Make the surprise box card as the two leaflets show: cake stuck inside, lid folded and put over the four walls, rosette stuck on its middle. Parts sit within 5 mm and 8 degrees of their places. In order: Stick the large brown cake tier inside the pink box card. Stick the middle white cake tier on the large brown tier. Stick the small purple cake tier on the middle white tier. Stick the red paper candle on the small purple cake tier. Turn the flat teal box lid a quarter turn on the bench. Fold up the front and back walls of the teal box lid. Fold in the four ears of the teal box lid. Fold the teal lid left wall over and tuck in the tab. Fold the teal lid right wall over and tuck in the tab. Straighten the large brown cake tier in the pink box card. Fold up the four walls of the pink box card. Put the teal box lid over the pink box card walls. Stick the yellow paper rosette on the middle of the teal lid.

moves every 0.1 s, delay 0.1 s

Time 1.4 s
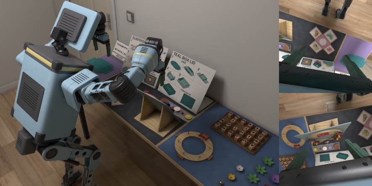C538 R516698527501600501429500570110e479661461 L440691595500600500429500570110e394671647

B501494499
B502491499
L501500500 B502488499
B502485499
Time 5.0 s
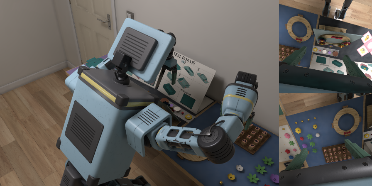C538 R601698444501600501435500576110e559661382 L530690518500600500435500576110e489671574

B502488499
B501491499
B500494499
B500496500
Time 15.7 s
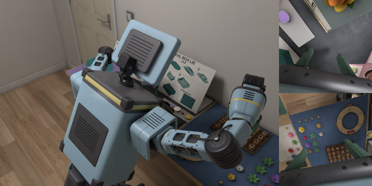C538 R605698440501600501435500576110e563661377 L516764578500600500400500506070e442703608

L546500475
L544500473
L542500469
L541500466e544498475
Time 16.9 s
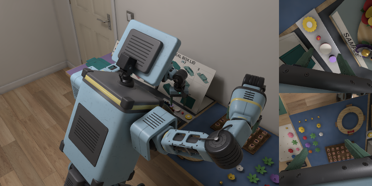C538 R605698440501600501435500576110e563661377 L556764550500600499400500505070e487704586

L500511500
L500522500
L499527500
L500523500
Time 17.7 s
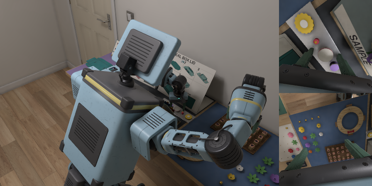C538 R605698440501600501435500576110e563661377 L556775550500600499400500505070e487710586

L500500500500500500469
hold
hold
hold
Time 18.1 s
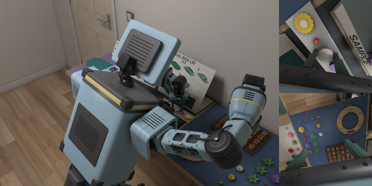C538 R605698440501600501435500576110e563661377 L556775550500600500400500505041e488710585

L500498500500500500497
L499486501
L496473503500501500500
L486470511500503500500
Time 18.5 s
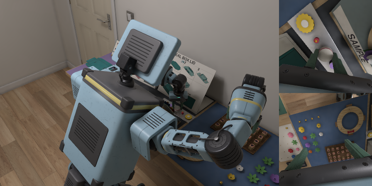C538 R605698440501600501435500576110e563662377 L555771550500600500400500505040e487709586

L473475520500505500500
L464485528500507500500
L459494531500508500500
L458500532500508501500
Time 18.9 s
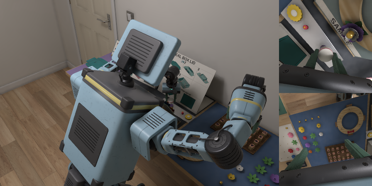C538 R605698440501600501435500576110e563662377 L543762559501600500401500514040e477703594

L458500532500508501500e454496524
L458500532499508501500e452496521
L458500532499508500500e450497518
L457501531500508501500
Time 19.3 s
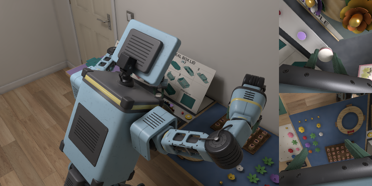C538 R605698440501600501435500576110e563661377 L525762573501600500403501526040e457702605

L457500531500508501500
L456500528500508501500
L454500526500508500500
L452500524500508500500
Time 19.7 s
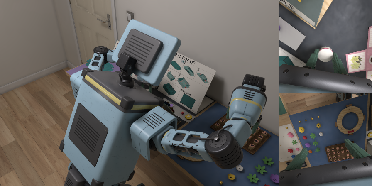C538 R605698440501600501435500576110e563661377 L505762585500600500407500537040e435702609

L451500522500508501500
L451501521500508501500
L452500520500508500500
L451500521500508500500
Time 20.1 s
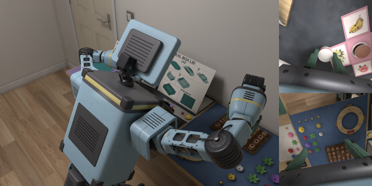C538 R605698440501600501435500576110e563661377 L484762594500600500412500548040e411703607

L452500521500508500500
L452500520500508501500
L454501519500508501500
L463504515500506500500
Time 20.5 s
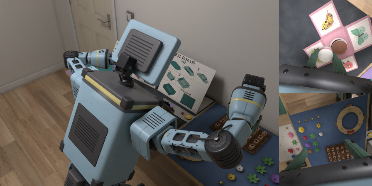C538 R605698440501600501435500576110e563661377 L463762602500600500419500558040e388703598

L475507511500504500500
L488505506
L497502502
hold
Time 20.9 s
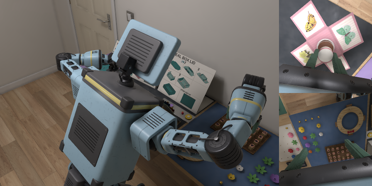C538 R605698440501600501435500576110e563661377 L454764606500600500422501563040e378702591

hold
L500509500
L501518500
L501520500
L500515500
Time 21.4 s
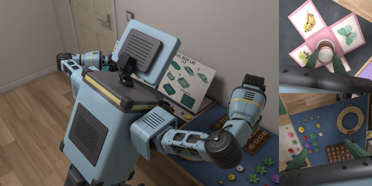C538 R605698440501600501435500576110e563661377 L454768606500600500422500562040e379702591

L500508499
hold
hold
L500500500500500500500
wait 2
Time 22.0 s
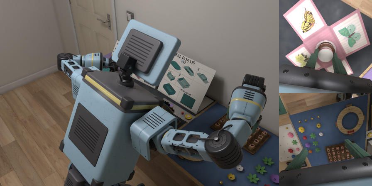C538 R605698440501600501435500576110e563661377 L454771606500600500422500562040e379703592

hold
L500500500500500500516
hold
hold
hold
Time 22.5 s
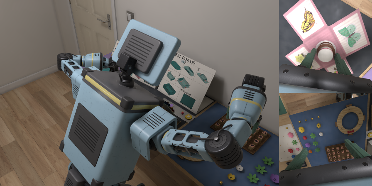C538 R605698440501600501435500576110e563661377 L454771606500600500422500562056e379703592

hold
L501491500
L502479499
L517479496500499500500
L535488492500497500500
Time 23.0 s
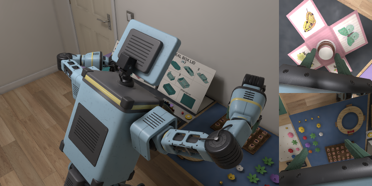C538 R605698440501600501435500576110e563661377 L455767606500600500422500562056e379702592

L548495491500495501500
L551499490500495501500
L551500489500495500500
L552500489500495499500e552502517
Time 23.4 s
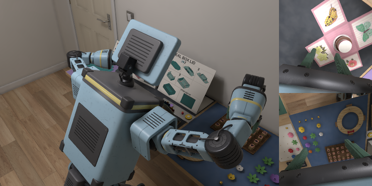C538 R605698440501600501435500576110e563661377 L472764603499600500418499558056e396704601

L552500489500495499500e553500513
L551500489500495500500
L550500485500495500500
L549500481500495500500
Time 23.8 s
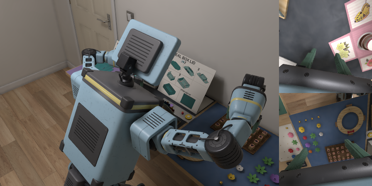C538 R605698440501600501435500576110e563661377 L495764598500600500414500551056e418705608

L546500476501495499500
L543500471501495499500e549501495
L540500467500495499500e545500493
L538500465500495500500e545500490
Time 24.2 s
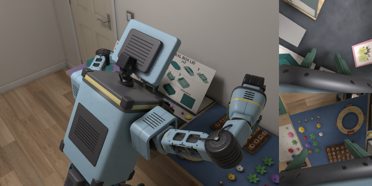C538 R605698440501600501435500576110e563661377 L515764589500600500410500544056e440706608

L537501464500495500500
L538500463500495499500
L537500464500495499500
L536500465500495500500
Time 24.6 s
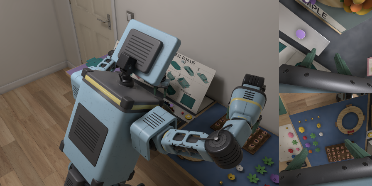C538 R605698440501600501435500576110e563661377 L532764574500600500407500538056e460707603

L532500469500496500500
L526500475500497499500
L515500486
hold
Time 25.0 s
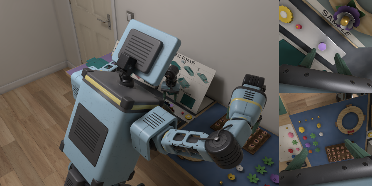C538 R605698440501600501435500576110e563661377 L546764561500600500405500532056e476708595

L500500500500500500500
hold
L500501500
L500509501
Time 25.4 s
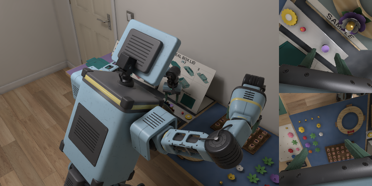C538 R605698440501600501435500576110e563661377 L547764560500600500405500531056e478708594

L500520502
L500525501
L500524500
L501515500
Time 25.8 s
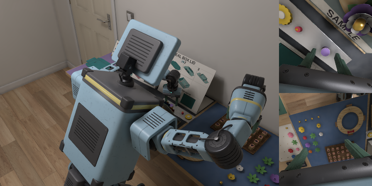C538 R605698440501600501435500576110e563661377 L547772560500600500405500531056e477711593

L500506500
hold
hold
L500500500500500500469
hold
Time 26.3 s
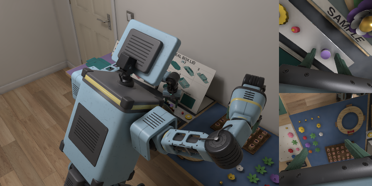C538 R605698440501600501435500576110e563661377 L547775560500600500405500531056e477714593

hold
hold
L500499500500500500496
L499489501
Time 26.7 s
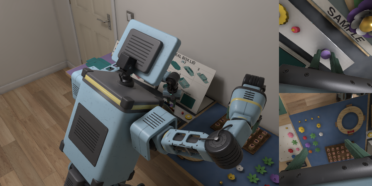C538 R605698440501600501435500576110e563661377 L547775560500600500405500531027e477714593

L498475502
L490464508500502500500e490478510
L480462514500505500500
L469472522500507500500
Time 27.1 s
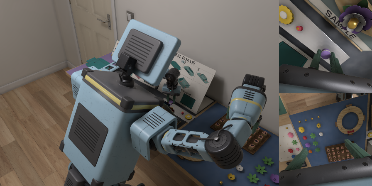C538 R605698440501600501435500576110e563661377 L545766561500600500405500532026e476708595

L461487528500508501500
L457497531499508501500
L456500532499509501500
L456501532500509500500
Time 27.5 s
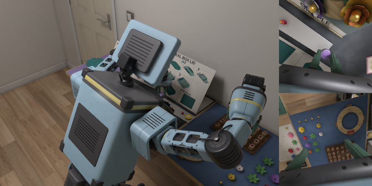C538 R605698440501600501435500576110e563662377 L530758572500600500410500543026e459704604

L456500531500509500500
L456500529500509501500e448496509
L455500528500509501500
L454500525500509500500
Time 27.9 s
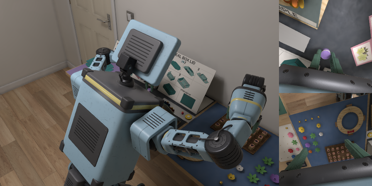C538 R605698440501600501435500576110e563662377 L510758585500600500416500555026e436704609

L451500522500509500500
L450500520500509501500
L450500519500509501500
L449500518500509501500
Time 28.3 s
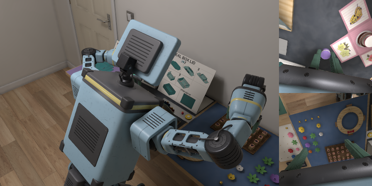C538 R605698440501600501435500576110e563662377 L489758594501600500425500566026e413704607

L449500517500509500500
L450500517500509500500
L452500517500509500500
L460503515500508501500
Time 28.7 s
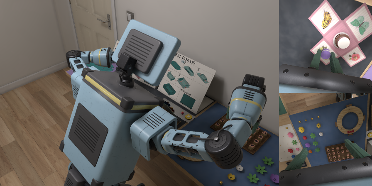C538 R605698440501600501435500576110e563662377 L467758601501600500434500575026e390703599

L472507510500505501500
L485506506
L494502502500501500500
hold
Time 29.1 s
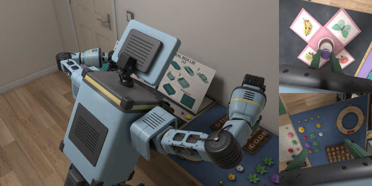C538 R605698440501600501435500576110e563662377 L454760606500600500440500580026e378702591

L501500500
L501501500
L500508500
L500516500
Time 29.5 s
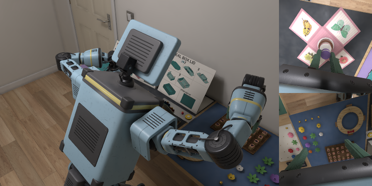C538 R605698440501600501435500576110e563661377 L454760606500600500441500581026e378702591

L500519500
L500516500
L500509500
L500503500
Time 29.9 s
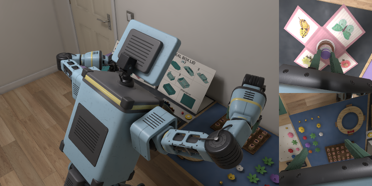C538 R605698440501600501435500576110e563661377 L454767606500600500441500581026e379702591

hold
hold
L500500501
hold
hold
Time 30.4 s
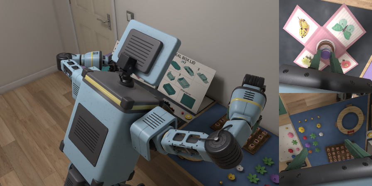C538 R605698440501600501435500576110e563661377 L454767606500600500441500581026e379702591

hold
hold
L500500500500500500516
hold
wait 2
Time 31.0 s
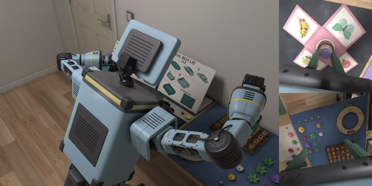C538 R605698440501600501435500576110e563661377 L454767606500600500441500581040e379702591

L500494499
L501482499
L513478496500497500500
L531487489500493500500
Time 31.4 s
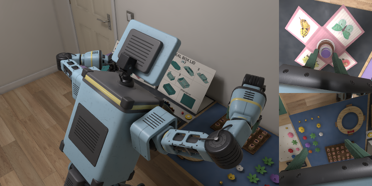C538 R605698440501600501435500576110e563661377 L454764606500600500441500581042e378702591

L546496485500490500500
L551499484500489500500
L551500483500489500500
L550500482500489500500e554505518
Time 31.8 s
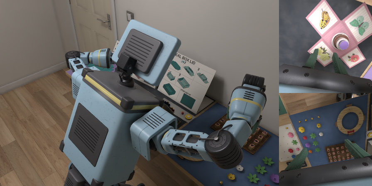C538 R605698440501600501435500576110e563661377 L471760601500600500431500572042e394704601

L550500483500488500500e556504514
L551500483500488500500e555502511
L550501483500489500500
L550499483500489499500
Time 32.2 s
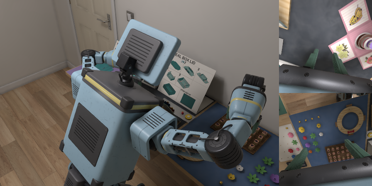C538 R605698440501600500435500576110e563662377 L493760594499600500419500559042e417706608

L550499480500488499500
L548501476500488500500
L545501472501489500500
L541500468501489499500
